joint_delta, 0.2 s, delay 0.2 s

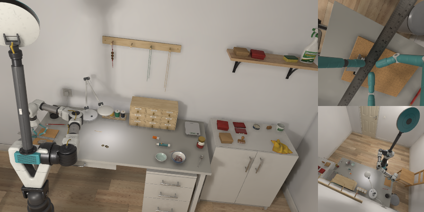R joints 95 -4 -88 70 -98 90 -99, 541 202 44, 6 -1 -100, 99 -13 6, 24, tips 0 -20 167, 15 9 167, -14 9 167. Torso joints 221. Base. Camera -998 -630 1503, 83 -6 -56, 0 -99 10

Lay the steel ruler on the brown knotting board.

R495497505376520499343496t500503499i499498499m500499500
